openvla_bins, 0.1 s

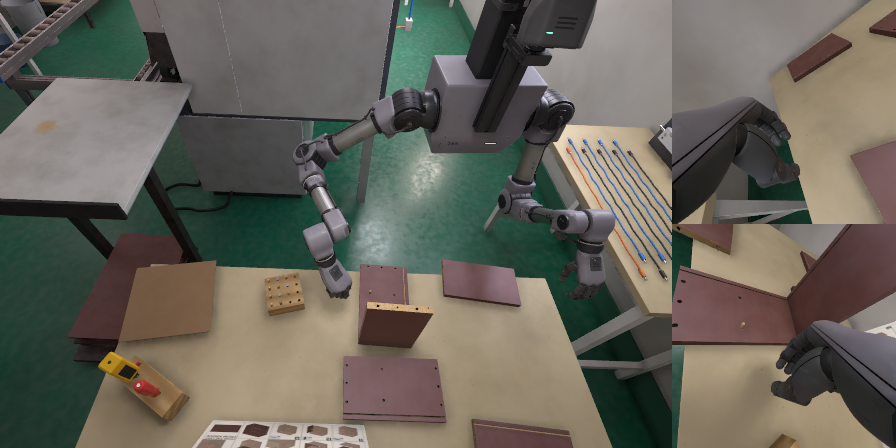R 1 206 1096, -16 55 82, 72 63 -28, 18, tips 15 30 125, 22 63 125, 5 64 125, -11 40 66, -27 38 59. L 720 196 1055, -4 61 79, -5 -80 60, 36, tips 15 -21 125, 23 -72 125, 5 -72 125, -13 -73 121, -34 -73 109. Base. Camera 1855, 3 -61 -79

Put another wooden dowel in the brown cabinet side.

112 123 128 132 121 116 49 128 128 128 128 128 128 128 128 128 128 128 128 128 128 128 128 128 128 128 128 128 96 128 128 128 128 128 128 128 128 128 128 128 128 128 128 128 128 128 128
